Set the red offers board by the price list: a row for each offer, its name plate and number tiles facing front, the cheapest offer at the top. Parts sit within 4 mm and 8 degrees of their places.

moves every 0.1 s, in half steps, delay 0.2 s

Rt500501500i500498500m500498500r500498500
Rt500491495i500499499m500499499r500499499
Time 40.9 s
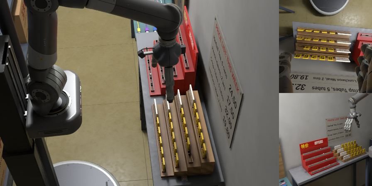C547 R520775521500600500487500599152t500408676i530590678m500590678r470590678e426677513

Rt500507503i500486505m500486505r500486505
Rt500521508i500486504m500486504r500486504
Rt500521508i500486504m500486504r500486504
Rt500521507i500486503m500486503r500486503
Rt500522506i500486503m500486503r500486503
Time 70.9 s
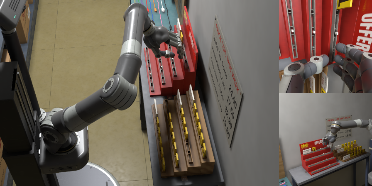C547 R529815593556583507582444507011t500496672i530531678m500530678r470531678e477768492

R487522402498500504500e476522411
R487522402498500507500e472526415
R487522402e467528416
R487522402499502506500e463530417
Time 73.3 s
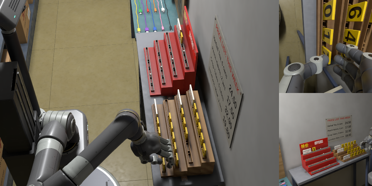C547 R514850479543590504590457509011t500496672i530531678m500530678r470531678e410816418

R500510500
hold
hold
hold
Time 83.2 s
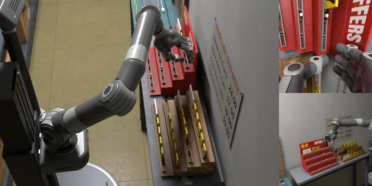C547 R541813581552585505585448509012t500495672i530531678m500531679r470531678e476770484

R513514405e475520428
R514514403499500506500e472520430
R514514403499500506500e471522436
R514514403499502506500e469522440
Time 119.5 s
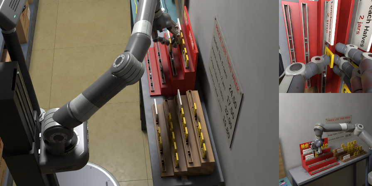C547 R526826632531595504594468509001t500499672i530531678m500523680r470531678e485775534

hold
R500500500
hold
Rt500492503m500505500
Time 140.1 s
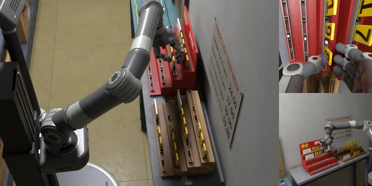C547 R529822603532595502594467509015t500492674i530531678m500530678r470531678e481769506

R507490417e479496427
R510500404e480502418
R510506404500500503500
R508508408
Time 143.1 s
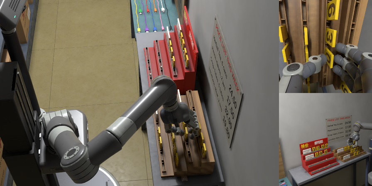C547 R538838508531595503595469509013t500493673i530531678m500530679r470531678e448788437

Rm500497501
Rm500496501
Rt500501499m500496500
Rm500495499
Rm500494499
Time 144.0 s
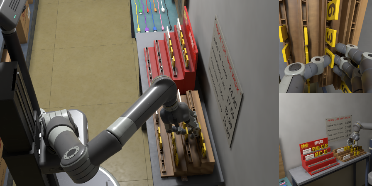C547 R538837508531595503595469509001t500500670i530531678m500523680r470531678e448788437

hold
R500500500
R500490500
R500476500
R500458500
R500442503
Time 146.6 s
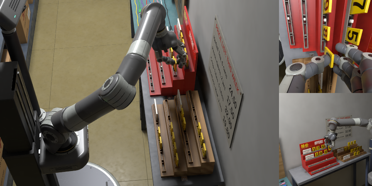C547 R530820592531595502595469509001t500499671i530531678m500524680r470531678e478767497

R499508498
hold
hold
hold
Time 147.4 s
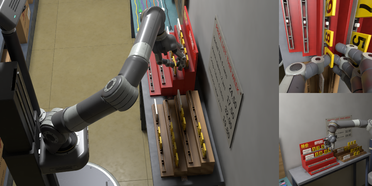C547 R530825592532595503594468509001t500499671i530531678m500524680r470531678e480769496

R500512500
Re507510496
hold
hold
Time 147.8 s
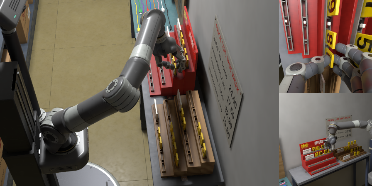C547 R530827592532595503594468509001t500499671i530531678m500524680r470531678e481770496

Rt500495503m500505500
Rt500492504m500504500
Rt500489505
Rt500494502m500503499
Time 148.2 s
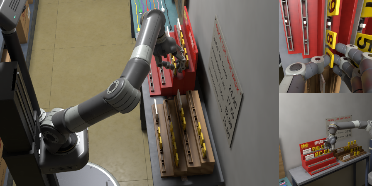C547 R530827592531595503594468509006t500497673i530531678m500526680r470531678e481770496

Rt500498500m500503499
Rm500503499
hold
Rm500501499
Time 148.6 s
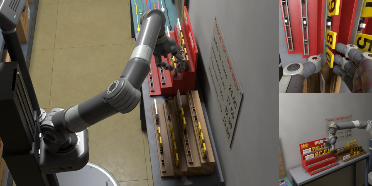C547 R530827592532595503594468509015t500491674i530531678m500530679r470531678e481770496

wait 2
R500484500
R499466498
R495452494
R490450482
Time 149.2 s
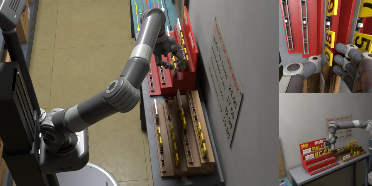C547 R530822592532595503594468509015t500492674i530531678m500530679r470531678e480769496

R476470455e475488456
R463500429e475502425
R460528419501500502500
R458544423
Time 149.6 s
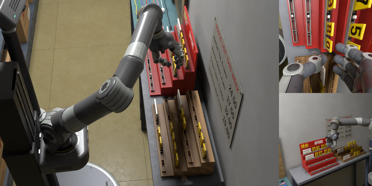C547 R525817583532595503594468509015t500492674i530531678m500530679r470531678e474766487

R459552425
R461554426e481530423
R460556429e482536427
R463558432e478536432
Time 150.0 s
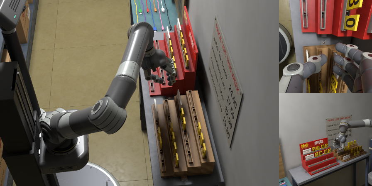C547 R516828566532595504594468509015t500492674i530531678m500530679r470531678e469772468

R468558441e480534441
R475556453e485532453
R484552471e494524474
R493544488e504518489
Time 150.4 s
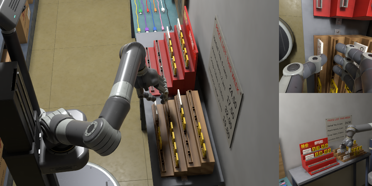C547 R509841553531595504594468509015t500492674i530531678m500530679r470531678e464780454

R497534497
R500524500
R500514500
R500510500
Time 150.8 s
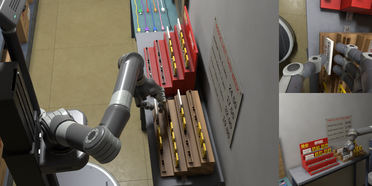C547 R508849551531595503595469509015t500492674i530531678m500530679r470531678e465783452

hold
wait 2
Rt500509495m500497501
hold
Rt500508495m500497501
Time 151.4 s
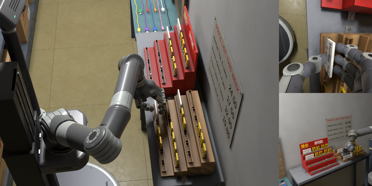C547 R508850551531595503595469509015t500492674i530531678m500530679r470531678e466783452

Rm500497501
Rm500496500
Rt500501499m500495500
Rm500495499
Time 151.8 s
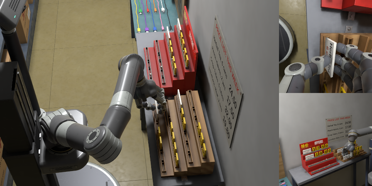C547 R508850551531595503595469509004t500500669i530531678m500527680r470531678e466783452

Rt500501500m500495500
Rm500495499
Rt500501501
hold
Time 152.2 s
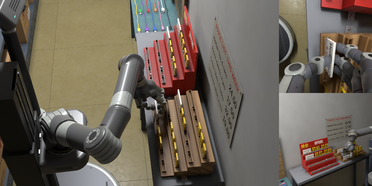C547 R508850551531595503595469509001t500500669i530531678m500524680r470531678e466783452

Rt500501501
R500498500t500500501
R500490500
R500478503
R500464513
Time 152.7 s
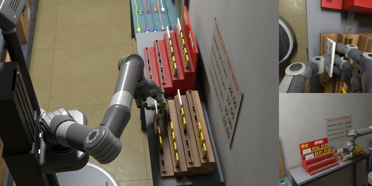C547 R508849551531595503595469509001t500499671i530531678m500524680r470531678e465783453

R501456530
R503462557e526472554
R503472580e541472575
R503478593e544472586
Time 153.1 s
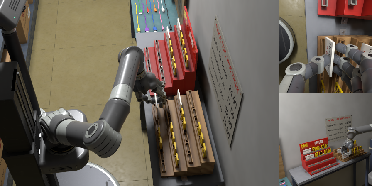C547 R508841558531595503595469509001t500499671i530531678m500524680r470531678e467778459

R502482594e538474588
R503486593e534478589
R505488594e528484588
R505488594e526488589
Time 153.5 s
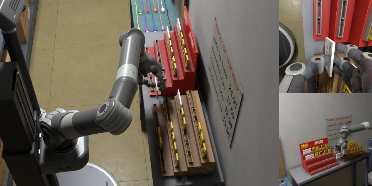C547 R509837579531595502595469509001t500499671i530531678m500524680r470531678e476772479

R503488593e522490588
R503488593e518492589
R503488593e514496590
R505488594e511500589
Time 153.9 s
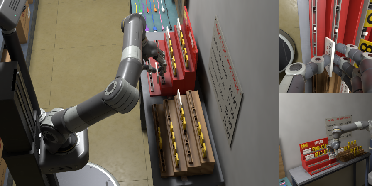C547 R509834600530595502595469509001t500499671i530531678m500524680r470531678e481769500

R505488594e508504592
R502488594e504508590
R503490593e499512591
R505492594e496514593
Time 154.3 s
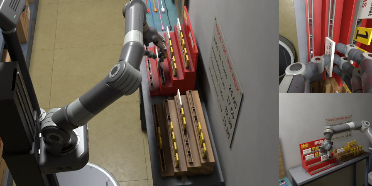C547 R510831621530595502595470509001t500499671i530531678m500524680r470531678e482769521

R503494593500500497500e493518593
R504498587e491522587
R504504577e491524574
R503512557
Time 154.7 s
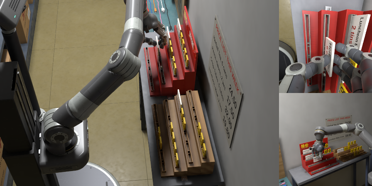C547 R511830642531595502595469509001t500499671i530531678m500524680r470531678e480773543

R503520536
R503518516
R503514503
R499508498
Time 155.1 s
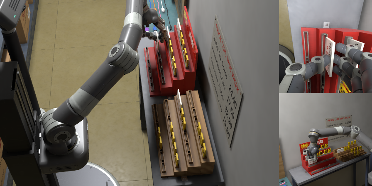C547 R511834651531595502595469509001t500499671i530531678m500524680r470531678e479777552

R499502498
hold
hold
R500500500501498502500
hold
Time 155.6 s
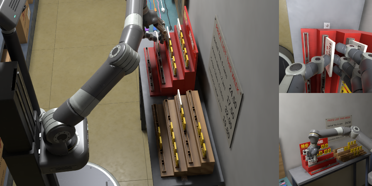C547 R511834651532595503594468509001t500499671i530531678m500524680r470531678e480777551

R502506499
R500514500
R500518500
R500518497
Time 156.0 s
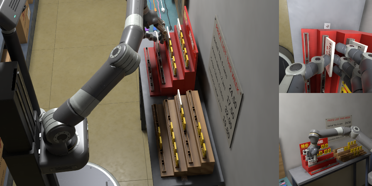C547 R511835651531595503595469510001t500499671i530531678m500524680r470531678e480778551

hold
R500502500
hold
hold
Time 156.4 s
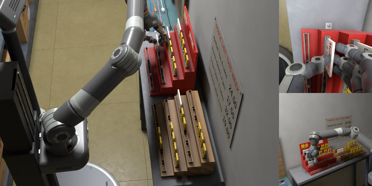C547 R511838651531595503595469509001t500499671i530531678m500524680r470531678e481779550

Rt500495503m500505500
Rt500492504m500504500
Rt500489505
Rt500494502m500503499
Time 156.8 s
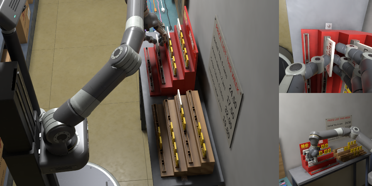C547 R511838651531595503595469510007t500496673i530531678m500526680r470531678e481779550

Rt500498500m500503499
Rt500501499m500503499
Rm500502499
hold
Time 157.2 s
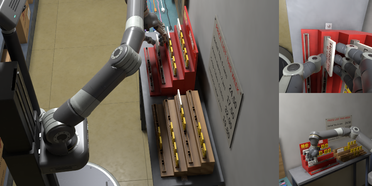C547 R511838651531595503595469510016t500491674i530531678m500530679r470531678e481779550

hold
R500484500
R500468497
R500460482
R500462462e499480464
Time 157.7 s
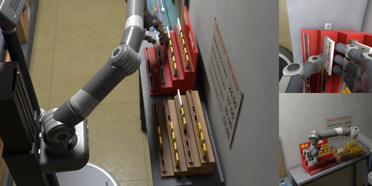C547 R511835651531595503595469509016t500491674i530531678m500530679r470531678e480777550

R501474435e509478436
R502488413e510474412
R500498402e509476403
R497502402e504482404
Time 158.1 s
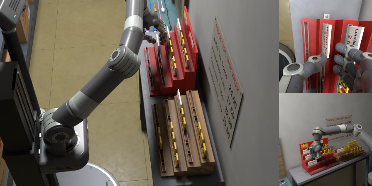C547 R511829634531595504594468510016t500491674i530531678m500530679r470531678e481772537

R499506403e501486406
R500508402e498490406
R501508403e494492407
R500510405e489496408
